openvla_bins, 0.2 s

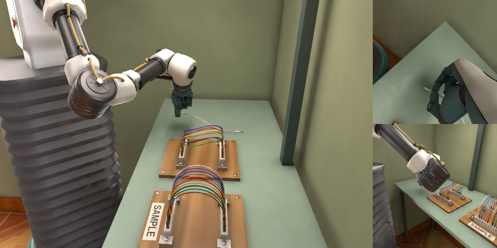R -31 -25 1120, 0 94 34, -6 -34 94, 0, tips 18 37 105, 19 52 107, 7 45 63, -10 43 56, -22 41 51. Base. Camera 513, -1 -90 -44

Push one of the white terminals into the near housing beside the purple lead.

136 114 120 118 132 103 0 128 128 128 128 128 128 128 128 128 128 128 128 128 128 128 128 128 128
